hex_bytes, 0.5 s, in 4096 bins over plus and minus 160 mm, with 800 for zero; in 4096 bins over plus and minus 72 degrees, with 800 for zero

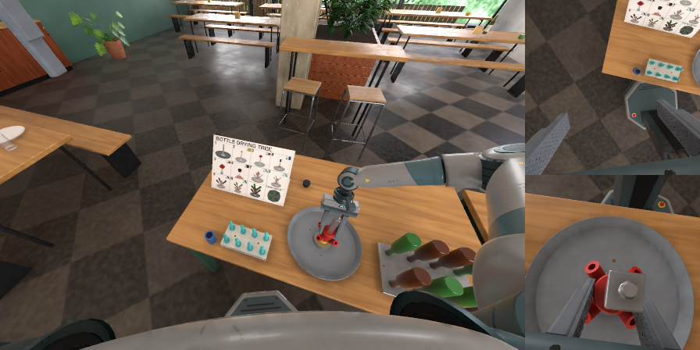R 276 717 284, -12 91 -39, -95 0 31, 51. L -385 97 289, 0 100 0, 100 0 7, 128. Base. Camera 821, 0 77 64, 100 0 0

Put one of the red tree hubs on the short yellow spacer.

7EE80982D800800800B497FC7FC7FF800800800000800800800
